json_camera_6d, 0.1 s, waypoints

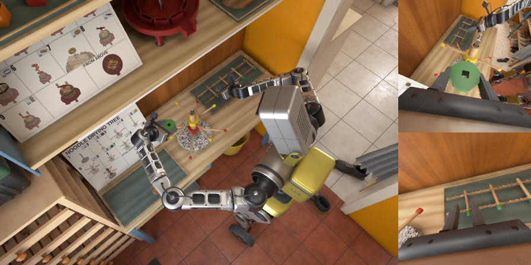R 121 -256 1619, -49 -23 84, 75 -60 27, 26. L -142 -31 1328, 48 -26 84, 79 55 -28, 59. Base. Camera 1471, -2 -44 -90
{"right": {"position": [0.121, -0.256, 1.619], "rotation": [-0.439, -0.768, -0.467, 0.753, -0.598, 0.274], "gripper": 0.026}, "left": {"position": [-0.142, -0.031, 1.328], "rotation": [0.384, -0.797, -0.467, 0.789, 0.546, -0.283], "gripper": 0.059}, "base": [0.000, 0.000, 0.000]}

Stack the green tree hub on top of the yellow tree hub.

{"right": {"position": [0.121, -0.256, 1.620], "rotation": [-0.439, -0.768, -0.467, 0.753, -0.598, 0.275], "gripper": 0.026}, "left": {"position": [-0.118, -0.067, 1.304], "rotation": [0.476, -0.713, -0.515, 0.644, 0.681, -0.349], "gripper": 0.049}, "base": [0.000, 0.000, 0.000]}
